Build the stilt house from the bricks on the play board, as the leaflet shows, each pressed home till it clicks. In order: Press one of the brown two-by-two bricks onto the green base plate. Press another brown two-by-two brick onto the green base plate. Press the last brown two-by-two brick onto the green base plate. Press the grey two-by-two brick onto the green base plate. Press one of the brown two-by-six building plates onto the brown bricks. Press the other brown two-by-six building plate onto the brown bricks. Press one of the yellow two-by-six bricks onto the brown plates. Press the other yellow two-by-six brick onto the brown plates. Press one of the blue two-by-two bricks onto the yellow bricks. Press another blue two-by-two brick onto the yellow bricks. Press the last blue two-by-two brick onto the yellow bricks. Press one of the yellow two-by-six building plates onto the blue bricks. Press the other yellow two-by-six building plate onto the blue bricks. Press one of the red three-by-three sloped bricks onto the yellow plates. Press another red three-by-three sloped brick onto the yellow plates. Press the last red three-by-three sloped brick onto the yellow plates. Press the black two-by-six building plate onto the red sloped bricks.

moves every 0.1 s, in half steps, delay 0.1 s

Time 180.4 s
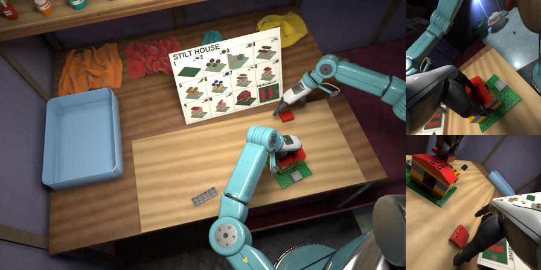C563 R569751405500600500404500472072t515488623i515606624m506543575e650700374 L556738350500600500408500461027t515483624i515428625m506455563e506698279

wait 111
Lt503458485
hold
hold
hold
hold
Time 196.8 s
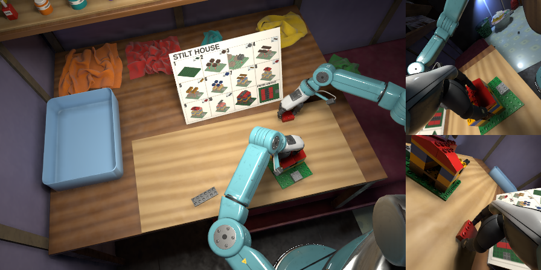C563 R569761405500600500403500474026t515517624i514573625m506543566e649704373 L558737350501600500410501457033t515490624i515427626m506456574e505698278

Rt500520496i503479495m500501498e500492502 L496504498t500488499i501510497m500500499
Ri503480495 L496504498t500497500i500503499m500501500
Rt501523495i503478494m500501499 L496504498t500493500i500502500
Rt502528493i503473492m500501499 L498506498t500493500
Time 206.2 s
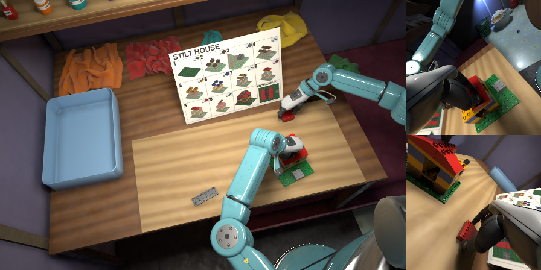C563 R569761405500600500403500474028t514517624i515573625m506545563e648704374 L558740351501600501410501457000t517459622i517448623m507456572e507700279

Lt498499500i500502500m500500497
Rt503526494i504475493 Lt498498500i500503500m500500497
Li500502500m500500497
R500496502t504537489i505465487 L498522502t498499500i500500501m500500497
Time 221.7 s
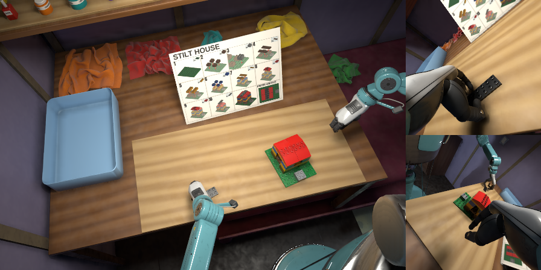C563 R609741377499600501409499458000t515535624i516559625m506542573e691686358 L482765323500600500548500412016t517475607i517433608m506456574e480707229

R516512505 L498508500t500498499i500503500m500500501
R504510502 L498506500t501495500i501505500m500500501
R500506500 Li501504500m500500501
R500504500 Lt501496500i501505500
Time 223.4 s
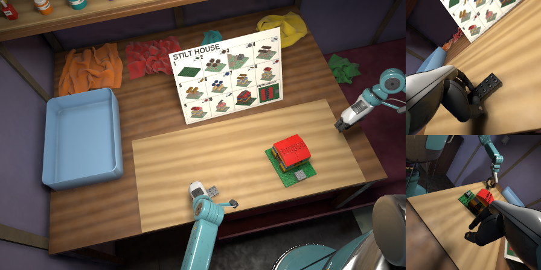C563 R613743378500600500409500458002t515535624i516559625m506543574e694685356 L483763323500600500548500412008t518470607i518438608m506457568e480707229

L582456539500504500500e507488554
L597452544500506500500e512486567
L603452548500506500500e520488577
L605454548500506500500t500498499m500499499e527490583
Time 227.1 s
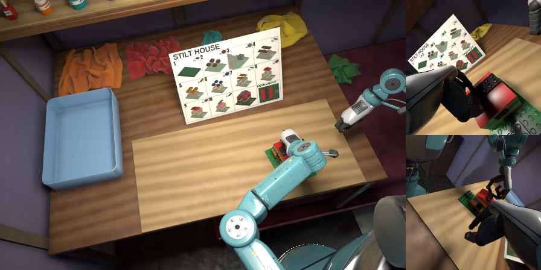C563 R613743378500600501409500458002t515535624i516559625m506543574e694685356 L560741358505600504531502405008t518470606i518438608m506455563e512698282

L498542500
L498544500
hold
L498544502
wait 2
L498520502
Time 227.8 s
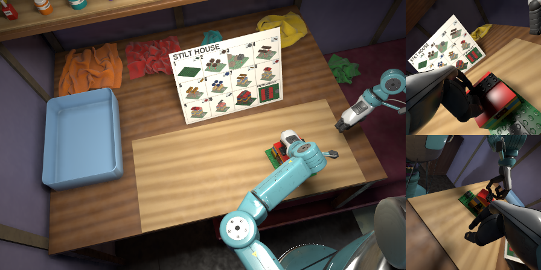C563 R613743377500600501409500458002t515535624i516559625m506543574e694685356 L560741358505600504531503405008t518469605i518437607m506455563e512699282

L498496502e500488504
L498486500e498478504
L500482500e498476502
Lt500497498i501505498m500500499e500482502
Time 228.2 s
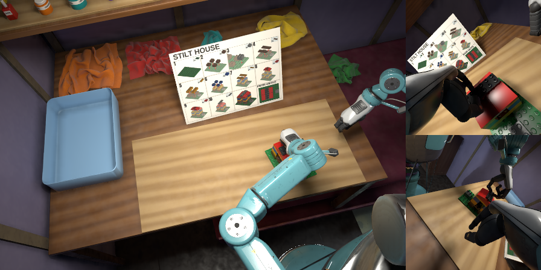C563 R613744378500600500409500458002t515535624i516559625m506543574e694685356 L560740358504600502531501405008t518470607i518438608m506455563e512696283

L500496500t500499498i501504498m500501501
Lm500501502
Lm500501503
hold
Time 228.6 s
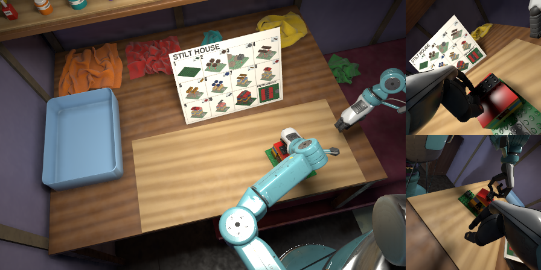C563 R613743378500600500409500458002t515535624i516559625m506543574e694685356 L560739358504600502532501405008t518470606i518438608m506455564e511694283

hold
hold
L502506498502496502500
L504512498504494504500
L502514500
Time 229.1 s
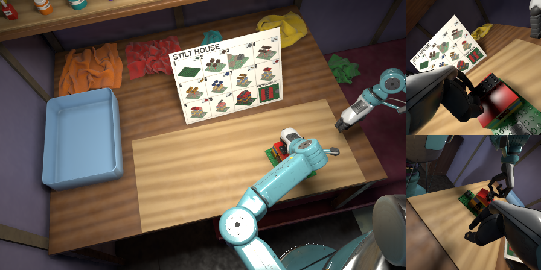C563 R613743378500600500409500458002t515535624i516559625m506543574e694685356 L560739358504600503533502405008t518470606i518438608m506456566e512694283

L500510502
L498506500
L498502496
L500500496
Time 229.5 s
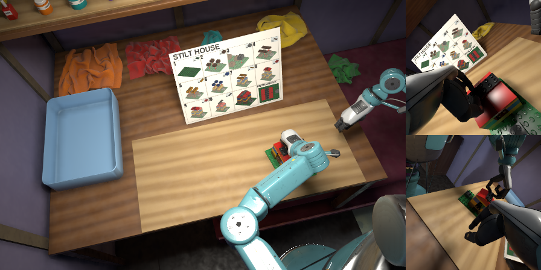C563 R613743378500600500409500458002t515535624i516559625m506543574e694685356 L560741358503600505534503406008t518470606i518438608m506456566e512695283

L502500498
L504500502
hold
hold
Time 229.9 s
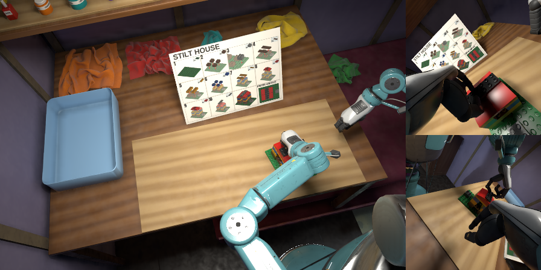C563 R613743378500600500409500458002t515535624i516559625m506543574e694685356 L560741357502600504534503406008t518470606i518438608m506456566e512696283

L498504500
L498512500
L498522500t499498499i500504498m500500501
L498530500
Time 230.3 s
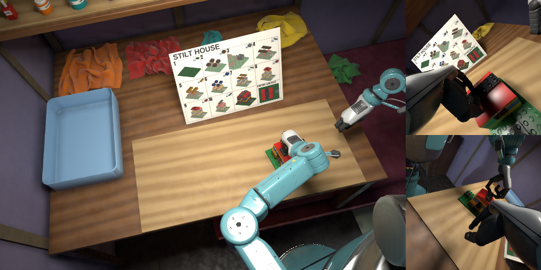C563 R613743378500600501409500458002t515535624i516559625m506543574e694685356 L560741358503600505534504406008t518470606i518438608m506456566e512696283

L498536500t499497499i500505498m500500499
L498536500i501506499m500500498
L496538502t500496500i501507499m500500497
L496538502t500496500i501508499m500499498
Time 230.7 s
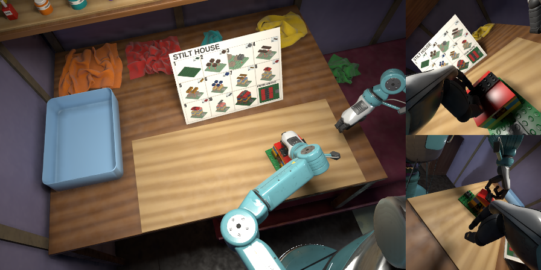C563 R613743378500600501409500458002t515535624i516559625m506543574e694685356 L561742357503600506534505406008t518469605i518437607m506456565e512697283

hold
Lm500499499
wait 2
L496520502t500498500i501504500
L496504502t500500499i500501500
L498500502t500501500i500499500
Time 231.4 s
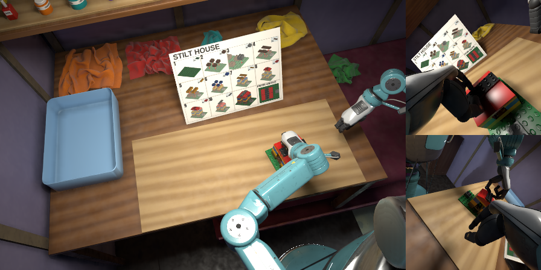C563 R613743378500600501409500458002t515535624i516559625m506543574e694685356 L561742357503600506534504406008t518469605i518437607m506455563e512697283

L498498500t500502500i500498500
L502490500t500502500i500497500
L510484503500498500500
L531488512496494502500t499501500i499498500m500501504
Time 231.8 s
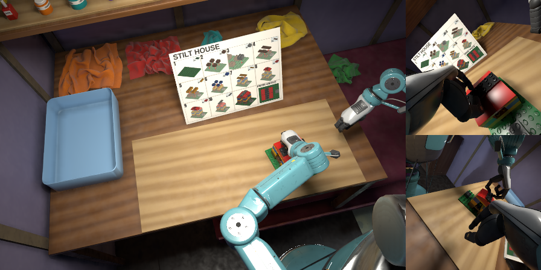C563 R613743378500600500409500458002t515535624i516559625m506543574e694685356 L560741358502600504534503406011t518471605i518436607m506455563e512696283

L547496519490490505500t499501501m500502507e562482536
L541504516492492504500m500502507
L521508509t500498501i500502501m500501508
L504508502t500496501i500504501
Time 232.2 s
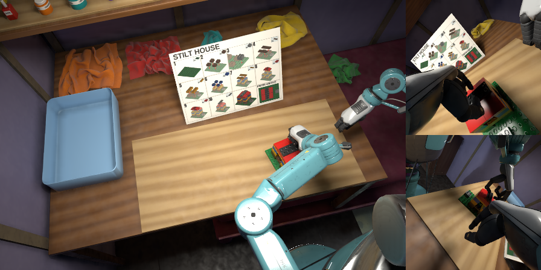C563 R613743378500600500409500458002t515535624i516559625m506543574e694685356 L568740360500600500539500408012t517472606i517434607m506457569e522694289

L500508500
L500514500t500496500i501505500
L500522500t500501499i500501499
L500528500t500498498i500503499m500499499
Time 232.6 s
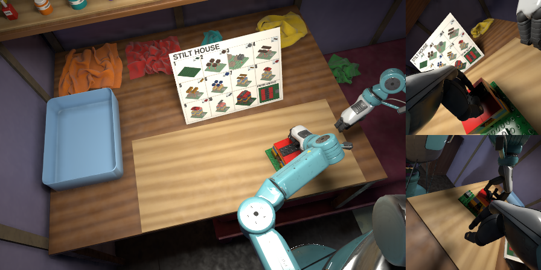C563 R613743378500600501409500458002t515535624i516559625m506543574e694685356 L568741361500600500539500408009t517470607i518436608m506457574e523694289

L502534498t501496498i501505499m500500497
L502534498t501495499i501506499
L500536500m500500497
Lm500500497
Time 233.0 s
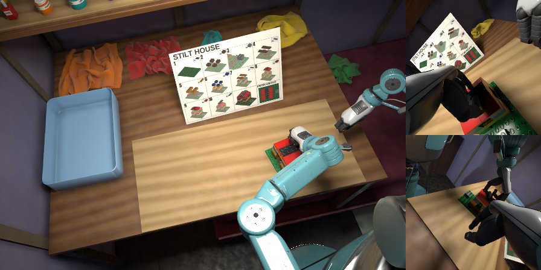C563 R613743378500600501409500458002t515535624i516559625m506543574e694685356 L568742361500600502539502408009t517470605i518436606m506457572e523696289

Lm500500497
hold
Lm500500497
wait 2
L500518500t500498500i500503500
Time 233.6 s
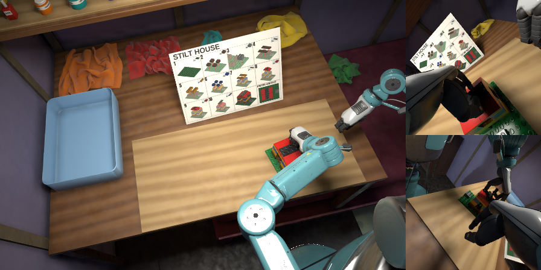C563 R613743377500600501409500458002t515535624i516559625m506543574e694685356 L568743361500600502539502408009t517470605i518435606m506457567e523696289

L500504500t500499500i500501500m500500501
L500500500t500501500i500499500
L500498500
L498488500m500500501
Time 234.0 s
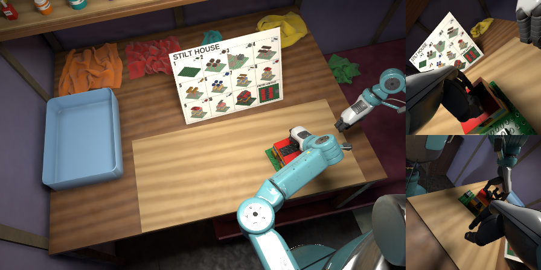C563 R613743378500600500409500458002t515535624i516559625m506543574e694685356 L568742361500600500539500408009t517470605i518435606m506457567e523696289

L492480496t500502500m500500502
L471486490t500502501i500499501m500500504
L455498485m500500505e459494480
L463506488m500500504
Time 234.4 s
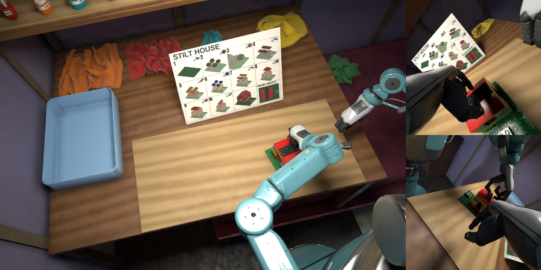C563 R613743378500600500409500458002t515535624i516559625m506543574e694685356 L566739360500600500539500408012t517472605i518434606m506457569e520694288

L484508493t500498501i500501501m500500504
L496510498t500496501i500504501
L498510500
L500514500t500496500i500505500
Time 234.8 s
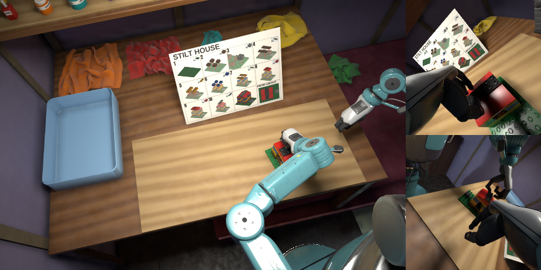C563 R613743378500600500409500458002t515535624i516559625m506543574e694685356 L561741358500600500539500408010t518471606i518435608m506457574e516694286

L500520500i500505500
L500528500i500501500
L500532500
L500536498t500498503
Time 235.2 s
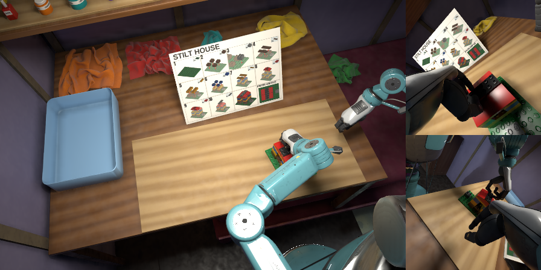C563 R613743378500600501409500458002t515535624i516559625m506543574e694685356 L561742358500600501539501408005t517468604i518438608m506457575e516695285

L500538500t500498503
Li500500501
Li500499501
hold
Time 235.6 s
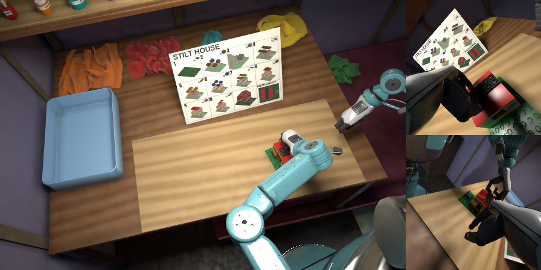C563 R613743377500600501409500458002t515535624i516559625m506543574e694685356 L561742358501600502539502408005t517466602i518437607m506457575e515696285

hold
Rt500494500i499506500 L500518500t501502504i500501501m500500499
Rt500488500i499511500 L500504502t501501503m500500498
Rt500483500i499516500 L500500502t500503504m500500499
Rt500484500i500515500 Lt500505503i499498500
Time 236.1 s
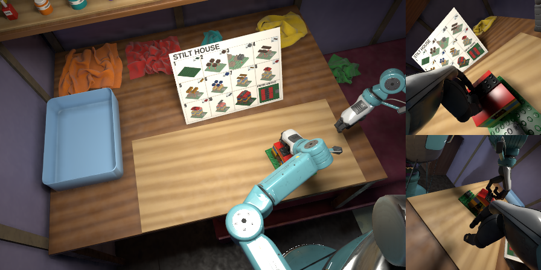C563 R613743378500600500409500458012t515528624i515566625m506543574e694685356 L561742358501600500539500408004t517466603i518437607m506457573e515696285

L500502500t500507503i500496500m500500501
Ri500505500 L500500500t500508503
L502492498t500507503i500498501
L502480492t500505502
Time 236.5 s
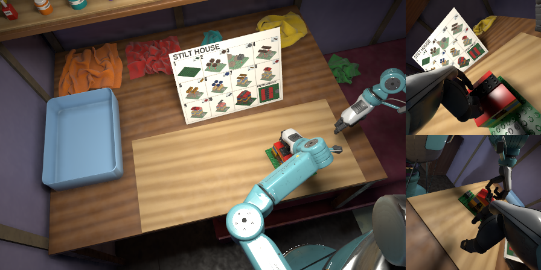C563 R613743378500600500409500458031t515515624i515579625m506543574e694685356 L561741358500600500539500408012t517472606i518433607m506457574e516695286

L498460470t500501500e481476491
L495448444e463454482
L493442418t500498500e452442473
L490444402t499502500i499497500e450452467
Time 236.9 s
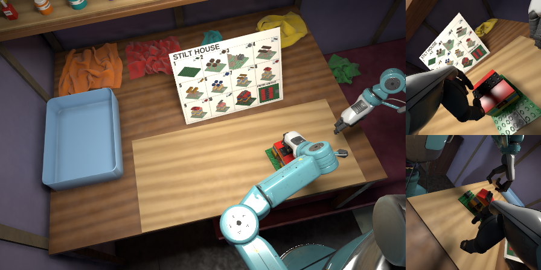C563 R613743378500600500409500458032t515514624i515579625m506543574e694685356 L560733350500600501539501408014t517474607i518433608m506457574e512690284

L490448404t499508500i499491499
L493456416t498512503i498486503
L495470442t497516511i498483512e479474481
L496484466t499515515i499482517e487472487
